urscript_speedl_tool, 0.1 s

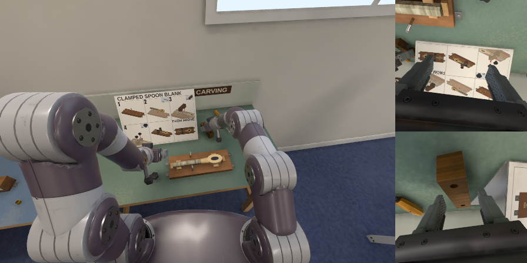R 57 725 642, -29 79 53, -87 1 -49, 58. L -189 586 370, 0 79 62, -100 0 0, 94. Base. Head 0 50. Camera 769, 0 77 64, 100 0 0

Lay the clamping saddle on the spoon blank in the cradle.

speedl(in_tool([0.000, 0.000, 0.000, 0.00, 0.00, 0.00]), a=5) # right
rq_move(97) # right
speedl(in_tool([0.000, 0.000, 0.000, 0.00, 0.00, 0.00]), a=5) # left
rq_move(0) # left
set_base([0.000, 0.000, 0.00])
set_head([0.00, 0.00])
